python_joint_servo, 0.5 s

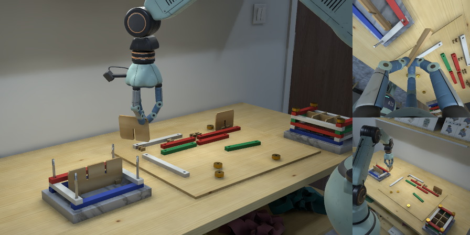R joints -27 40 82 -4 54 96, 516 262 173, 0 -1 -100, 38 -92 1, 3, tips 0 -12 147, 6 5 147, -7 5 147. Torso joints 308. Base. Camera -398 964 514, 72 -64 -28, -66 -75 1
arm.servo_j([-0.469, 0.693, 1.423, -0.063, 0.948, 1.682])
arm.gripper.move(0.003)
arm.move_thumb(0.000, -0.012, 0.147)
arm.move_index(0.006, 0.005, 0.147)
arm.move_middle(-0.007, 0.005, 0.147)
torso.move(0.308)
base.move(0.000, 0.000, 0.000)

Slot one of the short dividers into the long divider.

arm.servo_j([-0.674, 0.752, 1.297, -0.075, 1.028, 2.241])
arm.gripper.move(0.000)
arm.move_thumb(0.000, -0.006, 0.144)
arm.move_index(-0.001, -0.001, 0.143)
arm.move_middle(-0.001, 0.000, 0.143)
